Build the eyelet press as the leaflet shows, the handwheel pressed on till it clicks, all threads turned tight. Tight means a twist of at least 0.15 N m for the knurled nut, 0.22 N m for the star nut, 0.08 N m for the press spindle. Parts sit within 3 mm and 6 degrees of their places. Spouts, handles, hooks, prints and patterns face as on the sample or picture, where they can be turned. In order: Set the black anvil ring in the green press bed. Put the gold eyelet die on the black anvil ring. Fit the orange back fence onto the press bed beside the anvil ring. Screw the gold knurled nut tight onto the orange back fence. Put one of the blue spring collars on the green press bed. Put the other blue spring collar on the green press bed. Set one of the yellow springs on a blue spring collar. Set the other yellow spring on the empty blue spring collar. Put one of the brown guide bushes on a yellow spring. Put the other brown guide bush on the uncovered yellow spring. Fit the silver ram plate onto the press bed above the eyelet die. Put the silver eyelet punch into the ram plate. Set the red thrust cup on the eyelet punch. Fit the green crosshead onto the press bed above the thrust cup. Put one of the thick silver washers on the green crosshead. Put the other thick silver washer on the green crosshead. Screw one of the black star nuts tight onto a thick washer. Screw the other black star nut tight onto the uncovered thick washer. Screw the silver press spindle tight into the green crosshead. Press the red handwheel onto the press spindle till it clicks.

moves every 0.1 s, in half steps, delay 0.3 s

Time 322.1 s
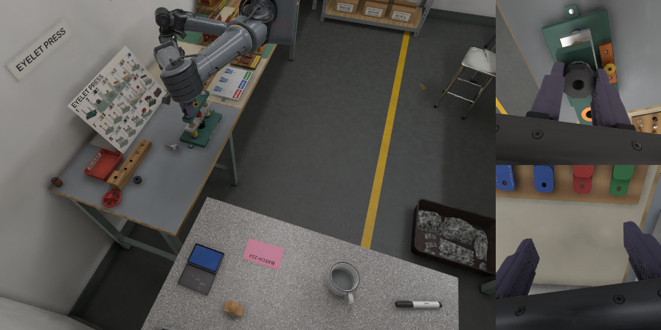C556 R391750596500600500488500401094e478720601 L425737482499600500446499584032e447639419

L499500502497606501500
L499500502497608501500
L499500502497608501500e494492504
L499500502499606502500
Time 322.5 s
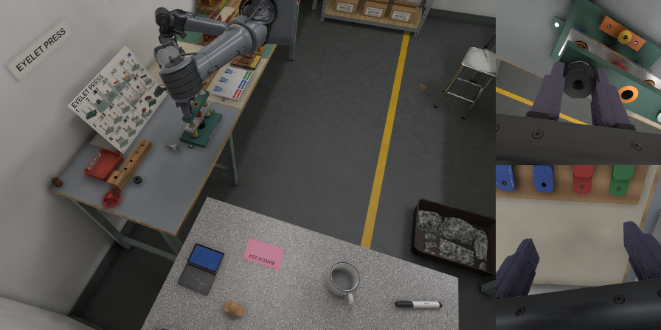C556 R391750596500600500488500401094e478720601 L425737482499600500524500597032e447638419

L499500502499606502500
L501500503499606502500e496492505
L501500503499606502500
L501500503499606502500
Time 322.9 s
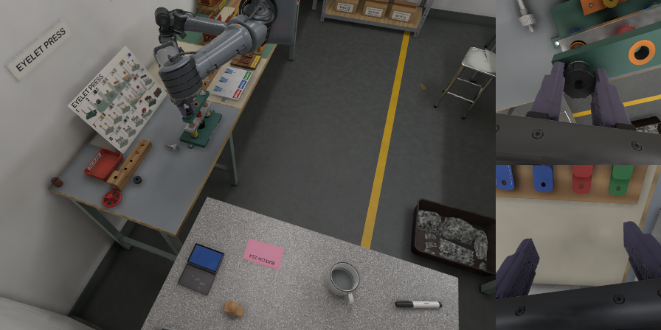C556 R391750596500600500488500401094e478720601 L425737482500600501587500549032e447637419

L501500503499608502500
L501500503499602502510e497492503
L501500503499572502500
L501500503500534500500
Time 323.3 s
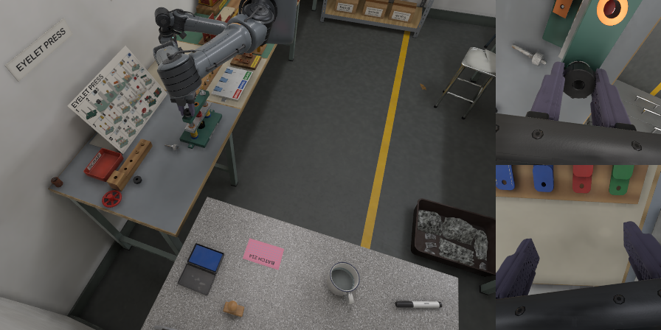C556 R391750596500600500488500401094e478720601 L425737482500600500596500471032e446636420

L501500503502474501500
L500500500502420501500
L501500498500398500500e500502500
L500500500500394500500
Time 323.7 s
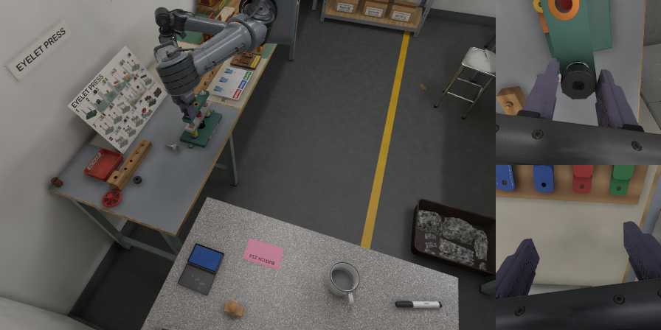C556 R391750596500600500488500401094e478720602 L425737483500600500576500435042e446636420

L497500501500394500500
L500500500500392500500
L500500500502394501500e503502499
L500500500502394501500
